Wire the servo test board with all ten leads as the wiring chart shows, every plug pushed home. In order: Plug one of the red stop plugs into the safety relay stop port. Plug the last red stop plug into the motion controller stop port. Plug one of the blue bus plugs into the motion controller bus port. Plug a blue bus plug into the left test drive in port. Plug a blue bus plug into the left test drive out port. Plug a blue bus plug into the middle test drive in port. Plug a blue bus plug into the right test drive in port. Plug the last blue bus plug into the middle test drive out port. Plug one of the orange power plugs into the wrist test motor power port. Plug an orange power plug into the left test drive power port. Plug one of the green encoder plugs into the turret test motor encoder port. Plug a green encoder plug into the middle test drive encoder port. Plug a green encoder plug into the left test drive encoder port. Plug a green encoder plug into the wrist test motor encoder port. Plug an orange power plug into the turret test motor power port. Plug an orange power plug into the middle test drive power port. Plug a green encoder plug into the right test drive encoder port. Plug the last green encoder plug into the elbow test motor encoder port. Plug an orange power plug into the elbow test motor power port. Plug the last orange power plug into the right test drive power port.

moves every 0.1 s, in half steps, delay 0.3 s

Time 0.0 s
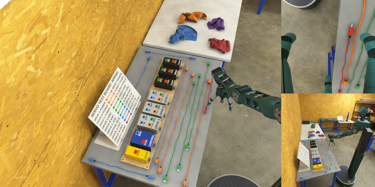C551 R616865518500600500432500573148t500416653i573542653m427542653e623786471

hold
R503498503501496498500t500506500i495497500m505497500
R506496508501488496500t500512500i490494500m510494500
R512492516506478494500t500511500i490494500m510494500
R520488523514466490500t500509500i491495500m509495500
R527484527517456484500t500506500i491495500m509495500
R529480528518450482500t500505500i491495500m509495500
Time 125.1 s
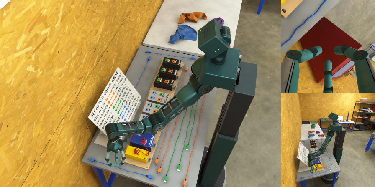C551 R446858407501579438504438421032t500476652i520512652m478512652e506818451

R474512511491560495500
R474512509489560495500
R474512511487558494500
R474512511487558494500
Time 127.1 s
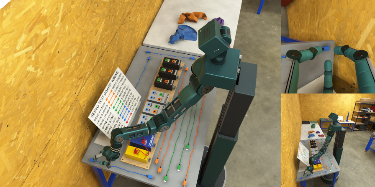C551 R418871420426567501451446568032t500476652i520512652m478512652e514826455

R491518510484532504500
R494512505489520503500
R497506503
R499502502499502502500
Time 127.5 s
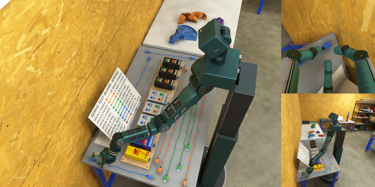C551 R414877424428567517482459589032t500476652i520512652m478512652e514826454

hold
hold
R494504500
R487510502501502502500
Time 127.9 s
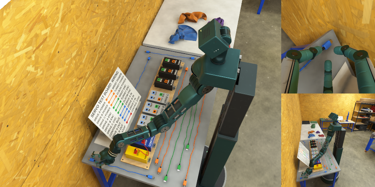C551 R413878425428567520491463592032t500476652i520512652m478512652e514826453

R475516505503504505500
R469520505502502507500
R469522505500502506500
R475522505
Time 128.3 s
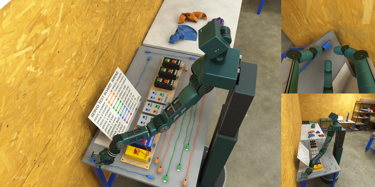C551 R412879425428566521492462592032t500476652i520512652m479512652e513825453

R484516505
R493510504t500503500i498499500m501499500
R497506503t500505500i497498500m503498500
R499506502i497498500
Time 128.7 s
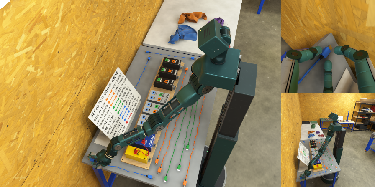C551 R406884426426563523495461592032t500476652i520512652m479512652e506818451

R499506502t500503500i497498500m503498500
R500508500t500499500i500500501m501500500
Rt500509496i488493494m511494495
Rt500517492i478487487m521488488
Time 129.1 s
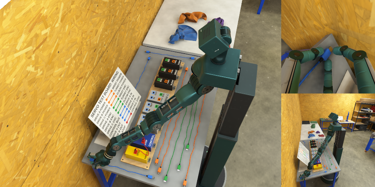C551 R404885426426563522495462592025t500480652i518510652m481511652e502814450

Rt500522489i474485482m526485483
R502502501t500521488m526485482
Rt500522487i487492490m527484481
R502502501m527484480
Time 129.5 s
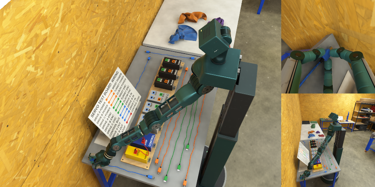C551 R404886426426563522495462592011t500484651i507504647m485509651e501812450

R502496499
R504488499
R509474497t500520488i492495494m525485482
R511462497t500515492i498499499m519488488
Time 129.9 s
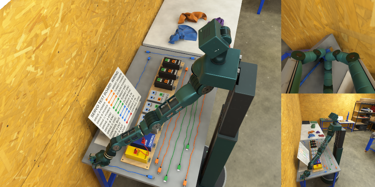C551 R404886426426563522495461592007t500485651i501501643m485509651e502813450

R511458497m519488488
R511458497m519488488
R509468497502500501500m519488488
R507480498m519488488
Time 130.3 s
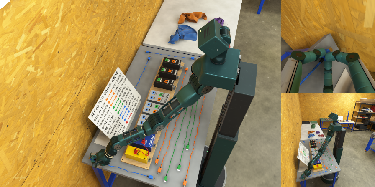C551 R406881426426563522495462592007t500485651i501501643m485509651e507820452

R502490499m519487487
Rm519487487
Rm519487488
Rm519487488
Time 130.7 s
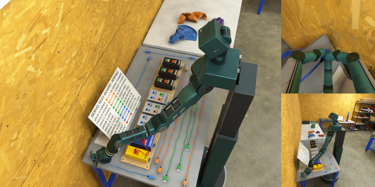C551 R408874425426563523495461592007t500484651i501501643m485509651e511823452

R500500500i498499500m519487488
Rm519487487 B493500504
Rm519486487 B482500511
Rt500516491m519486487 B469499519
Rm519486487 B457499527
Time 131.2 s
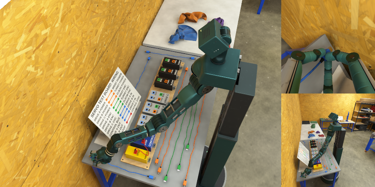C551 R408874425426563523495461592007t500484651i501501643m485509651e511823452

R510492495m519486487 B448499532
Rm519486487 B441498535
Rt499516491m519486487 B436498539
R500500500t499516491m518486487 B435498539
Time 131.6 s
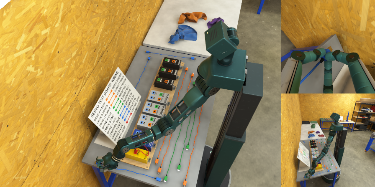C551 R421874413425563519490461592007t500484651i501501644m485509651e523823445

Rt499516491m518486487 B437498539
Rt499516491m518485487 B441498537
Rt499516491m518485487 B448498532
Rt499516491m518485487 B458499525
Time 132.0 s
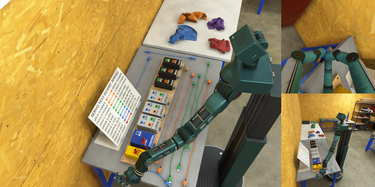C551 R454874388423563511480461590007t500484651i502501644m485509651e552823432

Rt499516491m518485487 B469499518
R492504506t499516491m518485487 B482500510
Rt499516491m518485487
Rt499516491m518485487
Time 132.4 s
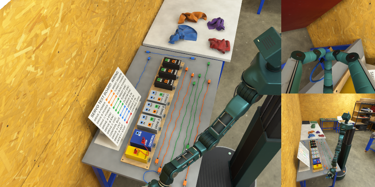C551 R485873369422563503472461588007t500484651i502501644m485509651e577823422

Rt499516491m518485487
Rt499516491m518485487
Rt499516491m518485487
Rt499516491m518484487
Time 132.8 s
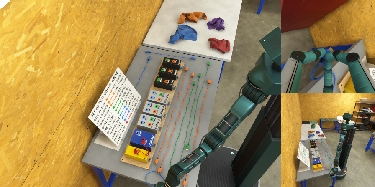C551 R490874367422563502470461587007t500484651i502501644m485509651e582823421

Rt499516491m518484487
Rt499516491i498499499m518484487
Rt499516491m518484487
Rt499516491m518484487
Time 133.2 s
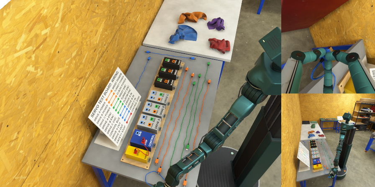C551 R490874367422563502470461587007t500484651i502501644m485509651e582823421

Rt499516491m518484487
R499496502502498501500t499516491m518484487
R494492505502494499500t499516491m518484487
R489486509505490497500t499516491m518484487
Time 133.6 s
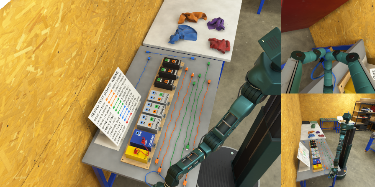C551 R490874367422563502470461587007t500485651i502501644m485509651e582823421

R486480510507486498500t499517491i499500500m518484487
R485474514509482499500t499517491m518484487
R485470516511478499500t499517491m518484487
R480466519513474500500t499517491m518483487
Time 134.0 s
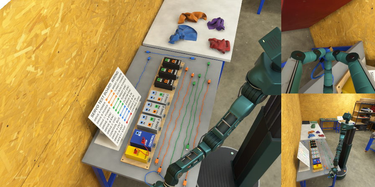C551 R489872368423564500466459585007t500485651i502501644m485509651e581823422

R477460522515470498500t499517491m518483487
R473456525519466500500t499518490i497499499m520483485
R471454527521462500500t499520488i495497496m523481482
R468450528525458501500t499523486i492496494m525480479
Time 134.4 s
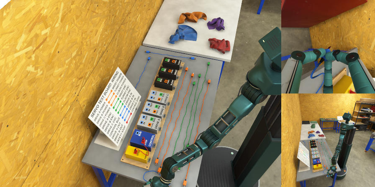C551 R485866371424564492453453575007t500485651i502501644m485509651e577821424

R467444532527454502500t499524485i491495493m527479478
R467444532530452503500t499523485m526479478
R467442532532450504500t499523485i491495494m526479478
R468444530534450506500t499523486m526479478
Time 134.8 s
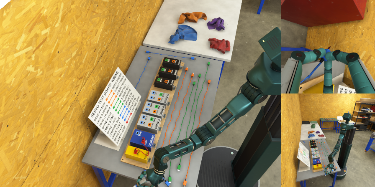C551 R479856376427566481436443551007t500485651i502501644m485509651e569814426

R470446531536452507500t499523486m526479478
R472450529537452509500t499523486m526479478
R473452525536454511500t499523486m526479478
R475456526538454512500t499523486m526479478
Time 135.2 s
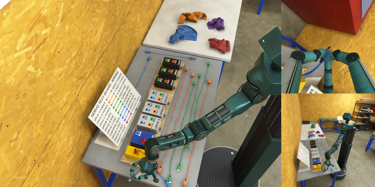C551 R472844383433569471426433511007t500485651i502501644m485509650e558801427

R476458524540454514500t499523486m526479478
R476462524540456514500t499521487i494497496m524480480
R477464522539458516500t499523486i491496494m527479478
R475462522541458517500t499523486m527479478
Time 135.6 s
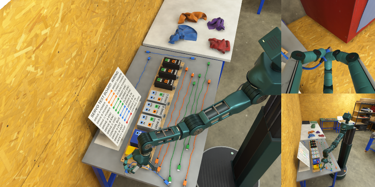C551 R467834388439572467435431468007t500485651i502501644m485509650e552785426

R475466520543458517500t499523485m527478477
R473464521542458519500t499523485m527478477
R473466521542460519500t499523485m527478477
R470466522542462519500t499523485i492496494m527478477
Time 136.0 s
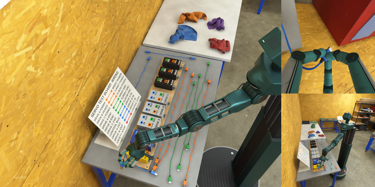C551 R461827393441574469460439432007t500485651i502501644m485509650e550774424

R468464524542460519500t499523485i492496494m527478477
R465462527544460520500t499523485i492496494m527478477
R462462528542462521500t499523485m527478477
R463460526542464521500t499523485m527478477
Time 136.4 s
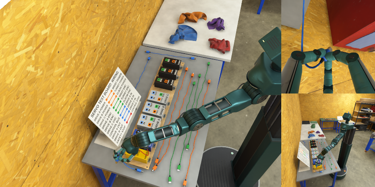C551 R455819398439575474492461408007t500485650i502501644m485509650e550771423

R462462528540464520500t499523485m527478477
R463464526538466520500t499523485i492496495m527478477
R467468526535470517500t499523485i492496495m527478477
R470468522529474515500t499522486i493497496m525479478
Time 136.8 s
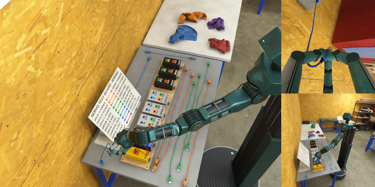C551 R448811404435573479523492403007t500485650i502501644m485509650e550774424

R470470522527476514500t499517491i500501501m519482485
R473476521523478513500t499517491i500501501m519482485
R476476518519482512500t499517491i500501501m519482486
R481480515516486509500t499517490i500501500m519482485
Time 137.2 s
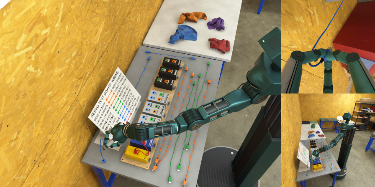C551 R440804409431570482544520413007t500485650i502501644m485509650e549776427

R484482512512488508500t499517491i499500500m519482486
R489488509510490507500t499517491i499500500m518482486
R491490508507494504500t499517491i499500500m518482486
R494494505503496503500t499517490m518482485
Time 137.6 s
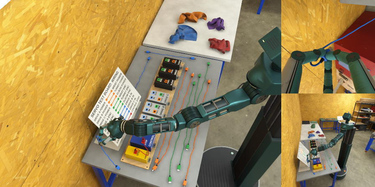C551 R435799413428567482553537424008t500485651i503502645m485509650e548776430

R498496501t499517490i499500499m518482485
Rt499517490i499500499m518482485
Rt499517491m518482486
Rt499517491m518482486
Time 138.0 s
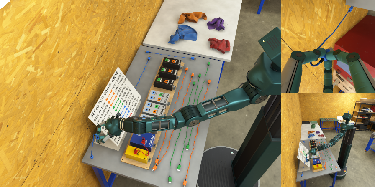C551 R433796415427566482556543429008t500485651i503502645m485509650e547775432

Rt499517491i498500500m518482486
Rt499517491i498500500m518482486
Rt499517491i498500500m518482486
Rt499517490i498500499m518482486
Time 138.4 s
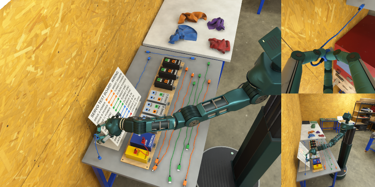C551 R433796415427565482556543429008t500485651i503502645m485509650e547776432

R500498500502500501500t499517490i498500499m518482486
R497496503504498501500t499517490i498500499m518482486
R494490505506496502500t499517490i498500499m518482486
R493484508507494504500t498517490i498500499m518482486
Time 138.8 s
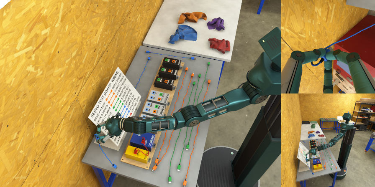C551 R433796415427565482556543429008t500485651i503502645m485509650e547776432

R493476508507496504500t498517491i498500499m518482486
R493470508507496504500t498517491i498500499m518482486
R498460508507498504500t498517491i498500499m518482486
R504456507508500502500t498517490i498500499m518482486
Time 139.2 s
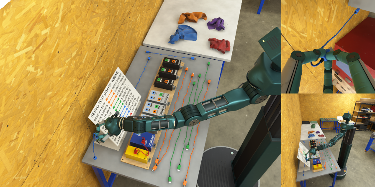C551 R432795415426565482557547432008t500485651i503502645m485509650e547775432

R511450505508502502500t498517490i498500499m518482486
R517448505508504500500t498517490i498500499m518482486
R527448506507506496500t498517491i498500499m518482486
R534446511508510494500t498517491i498500499m518482486
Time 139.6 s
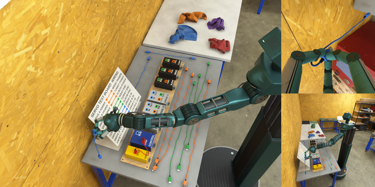C551 R431787417425564485557552436008t500485651i503502645m485509650e547773433

R542448515507512492500t498517491i498500499m518482486
R549450519507514490500t498519489i496498497m520480484
R555452525506518487500t498521487i493497495m523479481
R562456531503522484500t498524485i490495492m526478478
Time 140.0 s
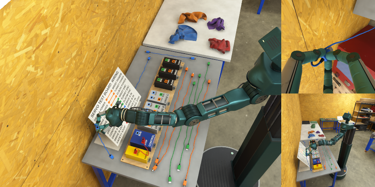C551 R436776419425566492555555436008t500485651i503502645m485509650e547773431

R566460537501526482500t498524485i490495493m526478478
R570470544500528481500t498524485i491496494m526478478
R574478554500528479500t498524485m526478478
R573486564501528477500t498524485m525478478
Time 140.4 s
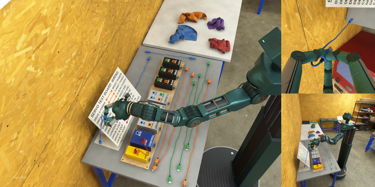C551 R448766425431572504551552432007t500485651i502501644m485509650e548771428

R570492573499528477500t498524485m525478478
R567496583499528477500t498524485m526477478
R562498590500526479500t498524485i492496495m526477478
R558498599500526481500t498524485i492496495m525477479
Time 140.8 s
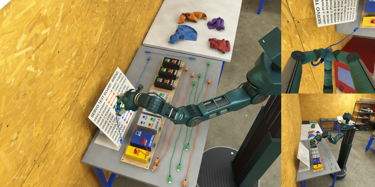C551 R463761436444581516544546422007t500485651i502501644m485509650e548769428

R554500604500526481500t498524485i492496495m525478479
R551500608500524481500t498524485i492496495m525477478
R549500607500522481500t498523485i493497495m525477478
R547500606499522483500t498521487i495498497m522479481
